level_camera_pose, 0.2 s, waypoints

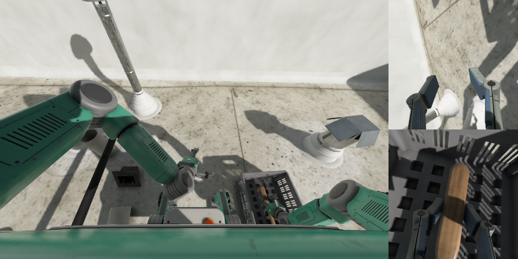R 450 932 120, -3 79 62, 100 0 4, 30. L 8 569 250, 26 64 73, 1 75 -66, 50. Base. Head 0 54. Camera 1002, 0 82 58, 100 0 0
R612733280497579562600500504030 L502642312526564573501575434050 B500500500 E500500

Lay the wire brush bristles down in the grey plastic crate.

R613738280497579562600500505021 E499500
